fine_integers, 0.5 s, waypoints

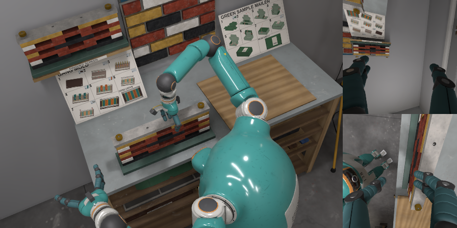R 329 -103 294, 0 0 -100, 83 -55 0, 59, tips 0 -39 145, 12 38 146, -12 38 146. L 433 348 461, 88 -41 -24, 42 91 0, 126, tips 0 75 145, 12 -74 147, -12 -74 147. Base. Camera -159 679 1421, 34 -55 -76, -90 -42 -10
32893,-10253,29449,-27641,-14869,-72,5929,0,-3869,14513,1151,3764,14632,-1152,3777,14650,43317,34810,46096,3928,17848,-3079,12610,0,7514,14544,1151,-7408,14653,-1152,-7408,14653,0,0,0

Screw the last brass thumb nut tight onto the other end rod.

done
